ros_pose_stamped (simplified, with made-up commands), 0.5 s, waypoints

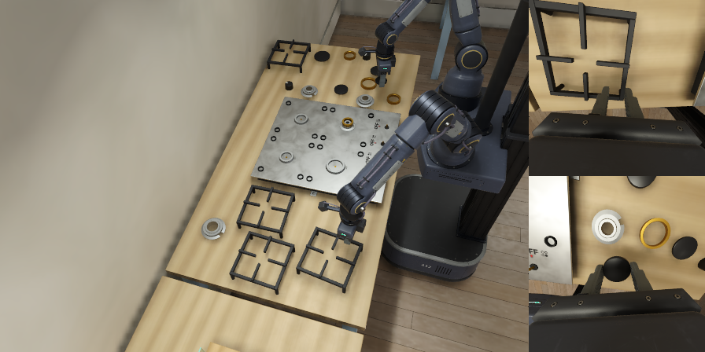R 369 -151 931, 0 -1 -100, 28 -96 1, 46. L 320 595 919, 0 0 -100, -10 -99 0, 26. Base. Camera 201 1274 2180, 30 -53 -80, -93 -35 -12
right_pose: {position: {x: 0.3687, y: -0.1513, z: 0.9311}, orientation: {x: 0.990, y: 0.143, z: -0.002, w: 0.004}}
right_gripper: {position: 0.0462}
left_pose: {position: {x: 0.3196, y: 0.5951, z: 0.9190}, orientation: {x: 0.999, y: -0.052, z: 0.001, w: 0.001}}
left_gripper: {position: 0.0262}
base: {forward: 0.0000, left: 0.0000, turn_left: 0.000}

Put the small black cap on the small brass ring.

right_pose: {position: {x: 0.4353, y: 0.0291, z: 0.9307}, orientation: {x: 0.990, y: 0.143, z: -0.001, w: 0.002}}
right_gripper: {position: 0.0308}
left_pose: {position: {x: 0.3196, y: 0.5953, z: 0.9189}, orientation: {x: 0.999, y: -0.052, z: 0.001, w: 0.002}}
